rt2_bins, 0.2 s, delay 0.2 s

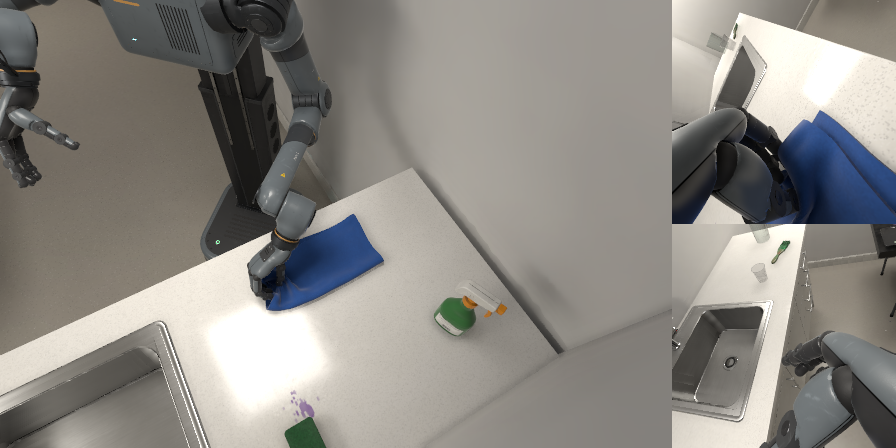R 476 -66 1264, 33 69 -65, 61 -68 -41, 96, tips 17 -13 122, 29 106 124, 6 107 125, -18 107 121. L 477 335 930, 29 25 -93, -68 73 -2, 17, tips 16 -29 123, 25 -66 125, 6 -59 125, -14 -62 121. Camera 781 560 1890, -47 -11 -88, -28 96 3

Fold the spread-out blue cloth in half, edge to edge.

0 128 128 128 128 128 128 0 128 128 128 128 128 128 128 128 128 128 128 128 128 130 128 128 128 128 246 128 126 128 127 130 128 128 131 129 128 130 128
